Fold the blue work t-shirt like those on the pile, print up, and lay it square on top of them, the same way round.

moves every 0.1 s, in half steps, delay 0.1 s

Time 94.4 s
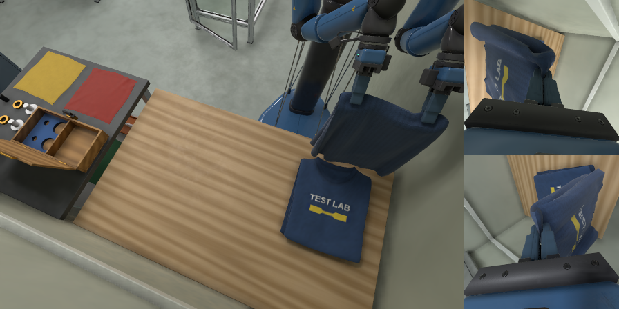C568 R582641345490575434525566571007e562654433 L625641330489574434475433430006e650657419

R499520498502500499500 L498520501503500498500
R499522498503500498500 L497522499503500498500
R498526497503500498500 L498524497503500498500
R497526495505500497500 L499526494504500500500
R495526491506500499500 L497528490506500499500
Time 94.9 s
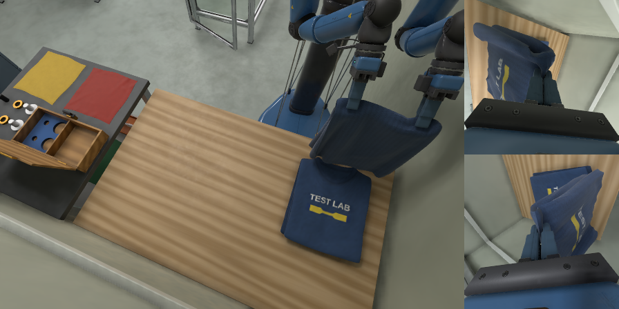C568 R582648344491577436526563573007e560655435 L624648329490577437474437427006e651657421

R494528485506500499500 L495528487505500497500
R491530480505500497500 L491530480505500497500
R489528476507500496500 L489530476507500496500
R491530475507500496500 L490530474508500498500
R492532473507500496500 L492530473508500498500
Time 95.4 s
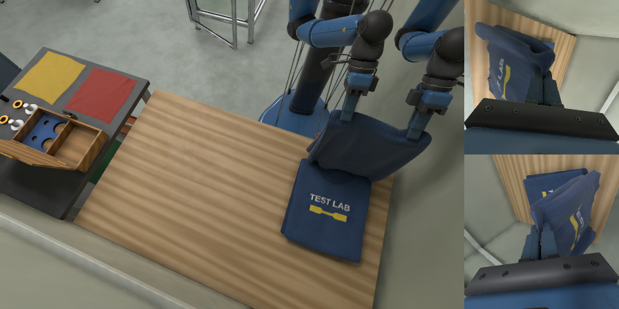C568 R580655340492580441527559576007e559654434 L622655325492580441473441424006e650657418

R490532474508502498500 L492530473507502496500
R491530471508502498500 L491532471507502496500
R490530469508500498500 L490532469508500498500
R489530467508500498500 L489530467508500498500
R489530467508500498500 L489530467508500498500
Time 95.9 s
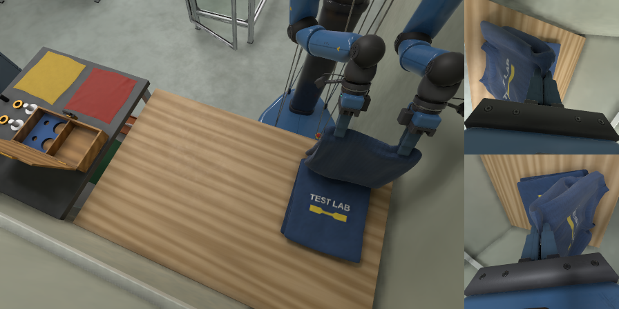C568 R577665330494585448529551581007e559652427 L619665315494585448471449419006e647655410

R489532467508500498500 L489532467509500500500
R489532467508502498500 L489532467509502500500
R490530466508502498500 L490530466508502498500
R490530469508500498500 L491530468508500498500
R490530469508500498500 L490530469508500498500
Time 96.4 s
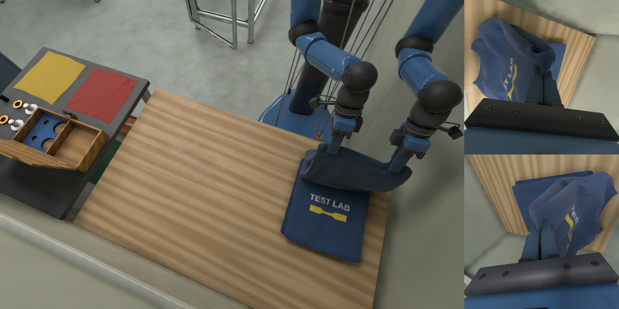C568 R574673322495589455530545584007e559650421 L616673307495589454470455416006e645653403

R491530471508500498500 L490528469508500498500
R491526471508500498500 L491528471508500498500
R489526472508500498500 L492528473508500498500
R490526474508502498500 L492526473508502498500
R493524474508502498500 L491522475508502498500
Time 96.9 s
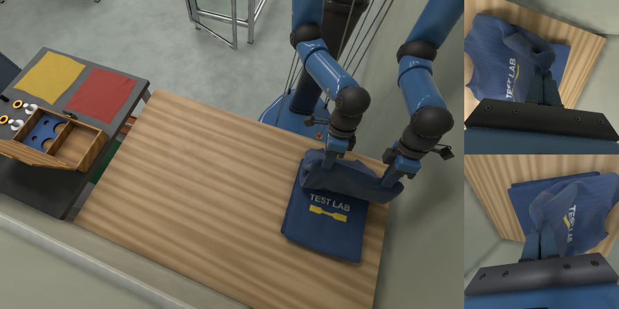C568 R571682313497592462531537587007e558646412 L614682298497592462469463413006e641649393

R494522476505500497500 L492522477508500498500
R493520479505500497500 L493520479505500497500
R492518482506500499500 L494518481503500498500
R493516483506500499500 L493516483504500500500
R494514485 L496514484506500499500
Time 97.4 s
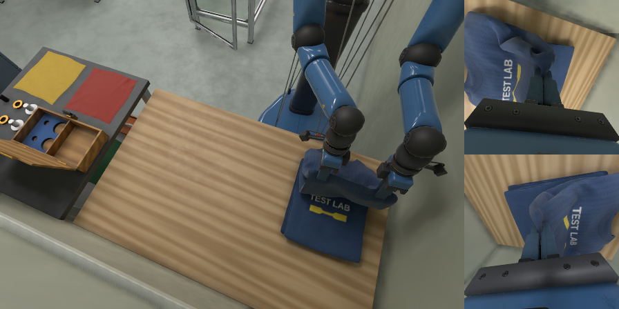C568 R569688306498595468532531589007e558641404 L611688291498595467468469411006e639644385

R497512486503500498500 L497512486
R496510489503500498500 L497512490503500498500
R497504495 L497506495
hold
R501500502
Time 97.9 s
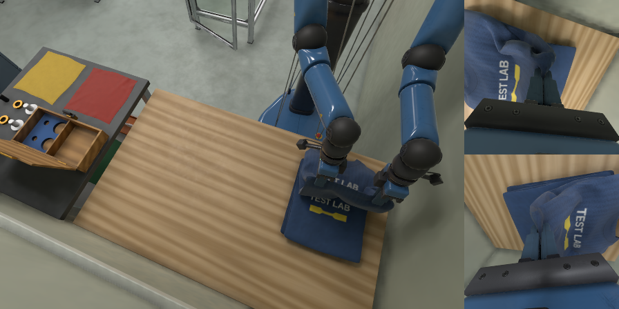C568 R568692303499596471532528590007e557638399 L610692288499596471468472409006e637641380

hold
hold
hold
hold
R502498499
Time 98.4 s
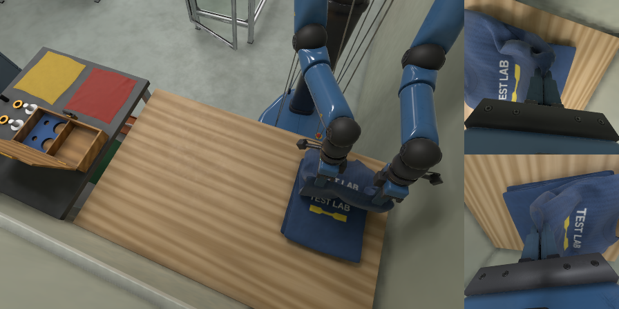C568 R568692303499596471532528590007e557638399 L610692288499596471468472410006e637641380

hold
hold
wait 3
R499500503 B501500500
R500500504 L500500504 B502500500
R501500506503500501500 L501500506 B503500500
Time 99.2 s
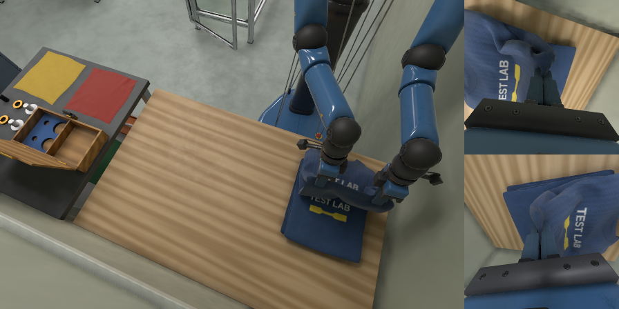C568 R568692303499596471532528590007e558638399 L610692288499596471468472410006e637641380

R502500508 L502500508 B503500500
R503500510 L502500508 B504500500
R502500512 L501498511 B506500500
R502498512 L502498512 B507500500
R502500512 L503500514 B507500501
